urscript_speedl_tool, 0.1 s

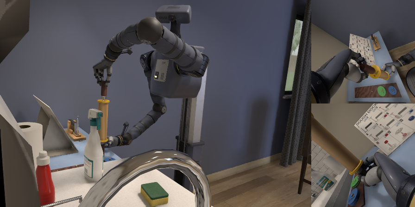R -255 464 1286, -5 3 -100, -99 -16 4, 22, tips 15 28 124, 21 65 126, 6 66 126, -11 64 121, -28 61 109. L -254 135 1281, 0 100 -1, 76 0 -65, 22, tips 15 -28 124, 23 -66 125, 6 -64 125, -10 -41 57, -22 -41 52. Base. Camera 535, 1 17 99, 100 -7 0

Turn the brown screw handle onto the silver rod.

speedl(in_tool([-0.003, -0.002, 0.002, 0.00, 0.00, 0.00]), a=5) # right
rq_move(237) # right
set_thumb([0.000, 0.000, 0.000]) # right
set_index([0.000, 0.000, 0.000]) # right
set_middle([0.000, 0.000, 0.000]) # right
set_ring([0.000, 0.000, 0.000]) # right
set_little([0.000, 0.000, 0.000]) # right
speedl(in_tool([-0.001, -0.003, 0.003, -0.02, -0.03, 1.46]), a=5) # left
rq_move(235) # left
set_thumb([0.000, 0.000, 0.000]) # left
set_index([0.000, 0.000, 0.000]) # left
set_middle([0.000, 0.000, 0.000]) # left
set_ring([0.001, -0.009, -0.010]) # left
set_little([0.000, 0.000, 0.000]) # left
set_base([0.000, 0.000, 0.00])
